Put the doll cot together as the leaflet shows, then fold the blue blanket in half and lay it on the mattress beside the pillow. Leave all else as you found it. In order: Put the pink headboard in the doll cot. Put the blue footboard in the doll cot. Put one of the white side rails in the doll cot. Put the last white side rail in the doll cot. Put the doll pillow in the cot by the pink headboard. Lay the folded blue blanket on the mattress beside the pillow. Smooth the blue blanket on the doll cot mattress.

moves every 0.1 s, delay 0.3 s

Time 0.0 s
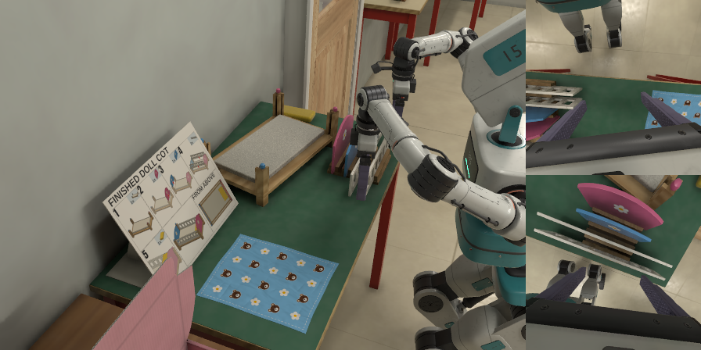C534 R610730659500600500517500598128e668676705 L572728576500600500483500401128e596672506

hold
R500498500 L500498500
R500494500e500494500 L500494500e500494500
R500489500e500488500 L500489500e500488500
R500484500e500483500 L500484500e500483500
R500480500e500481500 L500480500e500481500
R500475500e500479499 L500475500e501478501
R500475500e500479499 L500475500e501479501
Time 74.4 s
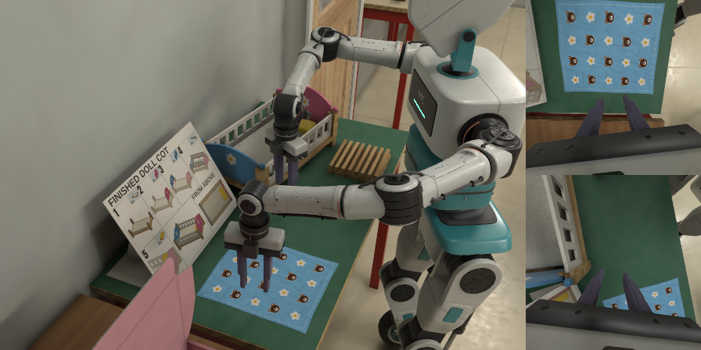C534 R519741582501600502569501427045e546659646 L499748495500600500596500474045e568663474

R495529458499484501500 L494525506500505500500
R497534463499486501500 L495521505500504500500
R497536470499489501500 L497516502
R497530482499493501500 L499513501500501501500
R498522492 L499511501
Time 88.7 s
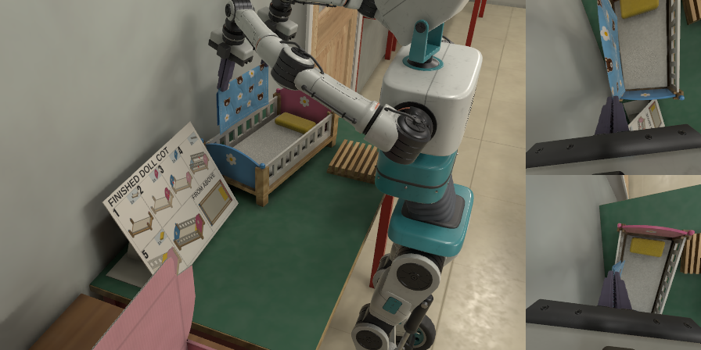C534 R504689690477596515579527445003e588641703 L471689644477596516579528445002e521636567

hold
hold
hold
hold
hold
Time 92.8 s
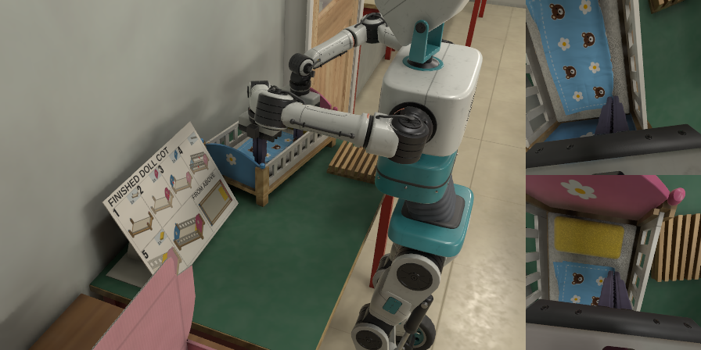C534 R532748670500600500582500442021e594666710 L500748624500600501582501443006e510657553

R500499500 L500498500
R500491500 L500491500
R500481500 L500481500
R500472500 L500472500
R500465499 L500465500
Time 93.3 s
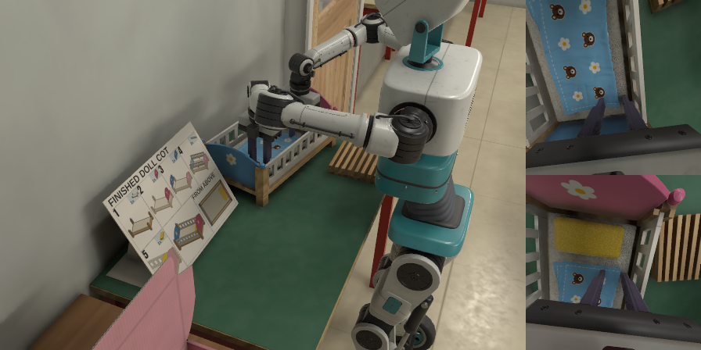C534 R532747670500600500582500442040e594665710 L500746624500600501582501443040e510656553

R500456499 L500456500
R500449501 L500449499
R504448505e506474500 L497448495
R508450510500500499540e511476502 L493450490499500500540
R513455517500500499540 L487454482499500500540
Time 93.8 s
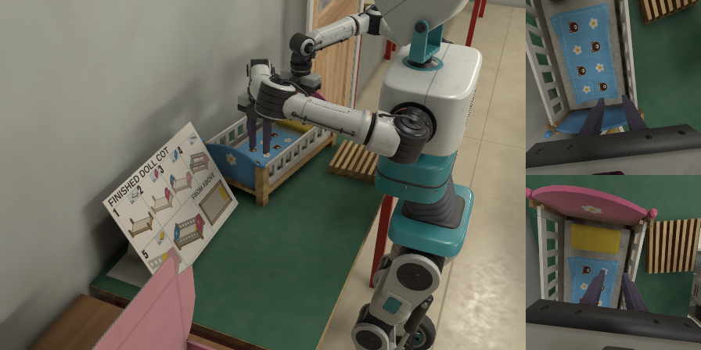C534 R532725670500600500582500442040e595656711 L500725624500600501582501443040e511646550

R516461523500500500540 L484461477500500500540
R514472521500500500540 L485472480500500500540
R511483514500500499540 L490483486500500500539
R505492508500500499521 L494493493
L498498497
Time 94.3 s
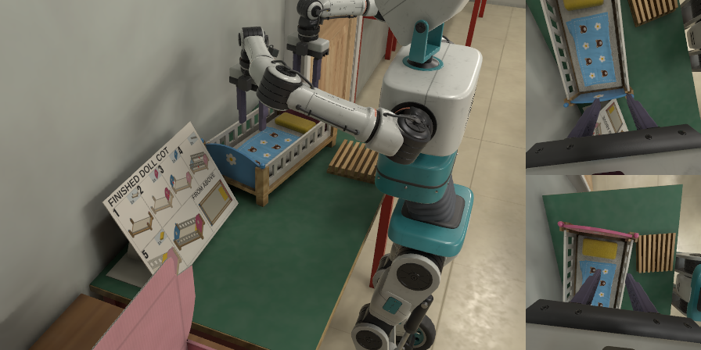C534 R538703679499600499582500442079e604648714 L494702615499600501582501443081e513636542

R500500500
hold
hold
hold
R497509495501500501460 L503508505500500500460e501499504
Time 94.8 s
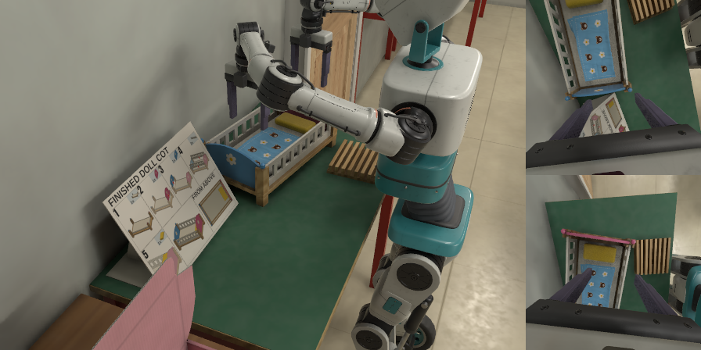C534 R540700681500600499582499442100e606647714 L492700613499600501582501443100e513635540

R493517491501500502460 L506517510500500501460
R491522488501500502460 L508521512501500502460
R491523487501500502500 L509523513
R491524487502500502460 L510524513501500501460
R492525488502500502461 L509525512501500502469
R493526489 L509526511502500502500
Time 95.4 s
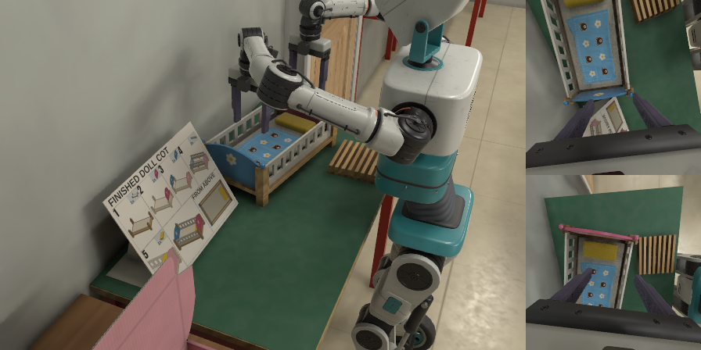C534 R537708677498600501582502442079e602650713 L495707617498600501582503443069e513637543

R494527489500500502500 L508528509
R496531492 L506532506
R498535494501499501500e495511499 L505536504
R500537496e497512500 L503537501501500501500
R501537498e498513500 L503536499
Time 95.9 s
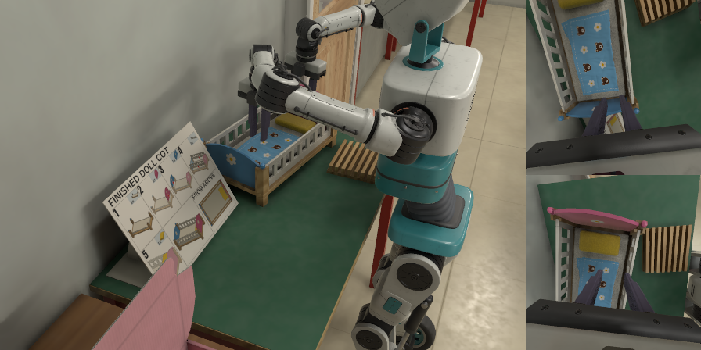C534 R533722670495600503582506442030e598656712 L499722623495600503582506443029e511644548

R502533499e500514501 L502533498500500500500
R501528500 L501528499
R501522500 L500522500
R500517500 L500517500
R500509500 L500509500
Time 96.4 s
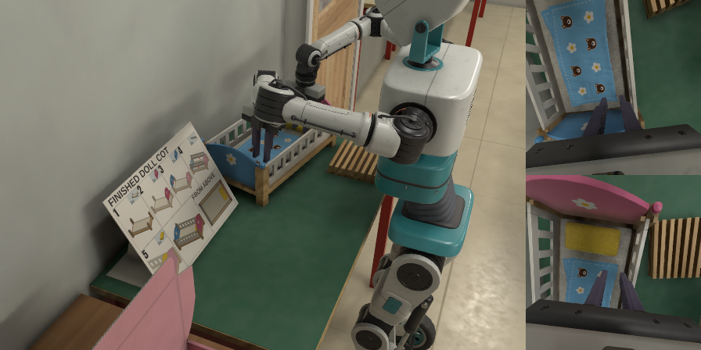C534 R533741669495600504582507443030e596663711 L501741623495600504582506443029e510652550

hold
hold
hold
R499504500 L499504500
R499508500 L499508500
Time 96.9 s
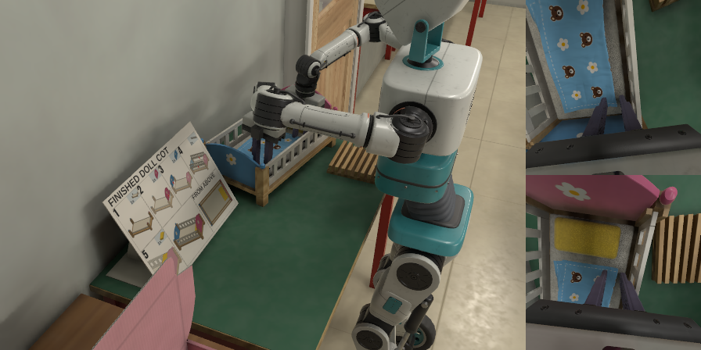C534 R534748669494600504582507443030e596665711 L501747623495600504582506443029e510655550

R500509500 L500509500
R500506500 L500506500
R500503500 L500503500
hold
R500504500500501500495 L500502500500500500495
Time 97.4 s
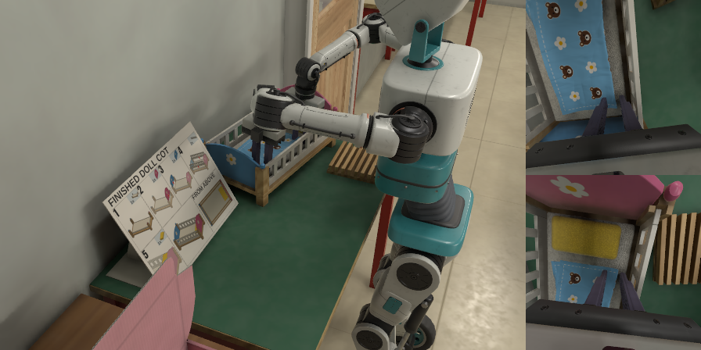C534 R533750669494600504582507443030e595666711 L501750623495600504582506443029e510657551

hold
hold
L500502500500500500495
R499503501500500500495
L500502500500500499495
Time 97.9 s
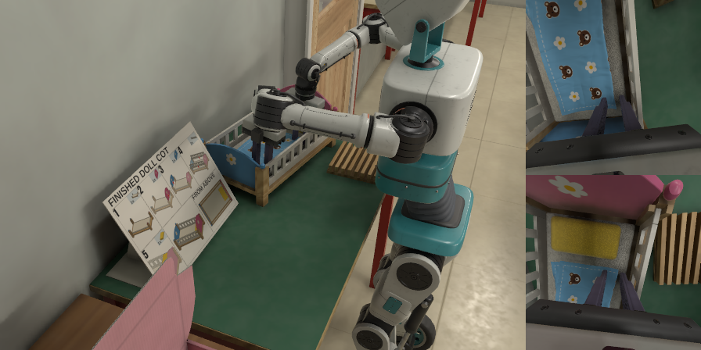C534 R533750669494600504582507443028e595666711 L501750623494600504582507443024e510657551

R500503501500500500495
L500503500500500500495
R501503500500500500495
L500503499499500499497
R501504500499500499497
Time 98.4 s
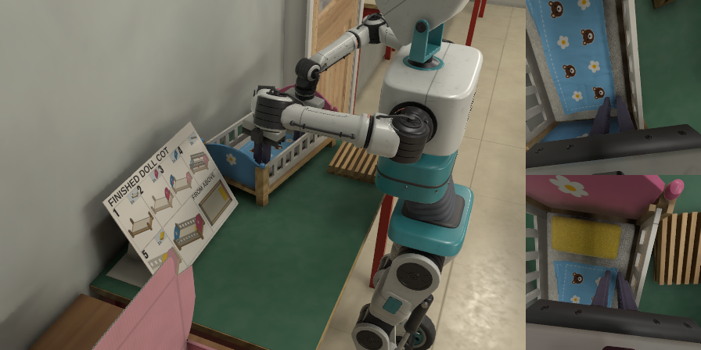C534 R533750669494600504582507443016e595666711 L501750624494600504582507443009e510657551

L500503500500500500497
R501504500499500499497
hold
hold
R501504500500500500500
